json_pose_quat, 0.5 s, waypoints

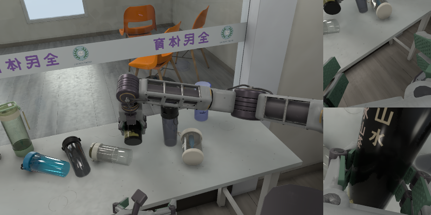R 749 -262 126, 22 -28 -93, -84 -54 -3, 64. L 484 54 175, 17 -83 -53, -95 -29 14, 112. Camera 234 406 751, 42 -73 -54, -88 -47 -4
{"right": {"position": [0.749, -0.262, 0.126], "rotation": [0.074, 0.862, -0.472, 0.166], "gripper": 0.064}, "left": {"position": [0.484, 0.054, 0.175], "rotation": [0.334, 0.724, -0.493, 0.348], "gripper": 0.112}}

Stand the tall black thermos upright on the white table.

{"right": {"position": [0.799, -0.313, 0.125], "rotation": [0.171, 0.804, -0.434, 0.369], "gripper": 0.050}, "left": {"rotation": [0.334, 0.724, -0.494, 0.348]}}
